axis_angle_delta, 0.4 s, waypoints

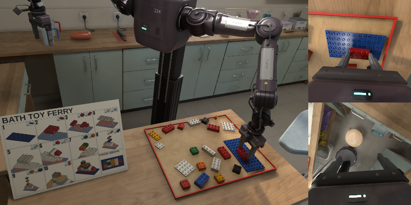R 512 -369 362, 0 0 -100, 0 -100 0, 110. L 210 640 52, 0 0 -100, 58 82 0, 57. Base. Camera 1053 685 779, -68 -46 -57, -60 79 8

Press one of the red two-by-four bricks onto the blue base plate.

right position: 0.0 -0.2 -0.1; rotation: 0.68 -0.73 -0.12 0.1
left position: 0.0 -0.1 -1.4; rotation: -0.19 0.33 0.92 0.5; gripper: 5.1
base: 0.0 0.0 -0.1
